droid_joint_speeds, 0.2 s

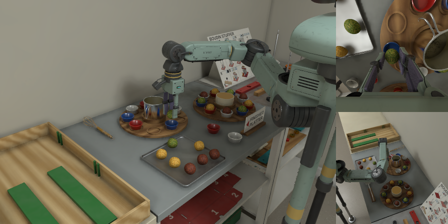R joints 43 103 -80 113 -74 94 -5, 650 120 909, 0 0 -100, 97 -23 0, 35. Torso joints 613. Base. Camera -85 892 1445, 62 -64 -45, -71 -71 2

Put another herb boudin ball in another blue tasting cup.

[0.01, -0.05, -0.02, 0.02, -0.05, 0.00, 0.01, 0.72, 0.002, 0.000, 0.000, 0.00]
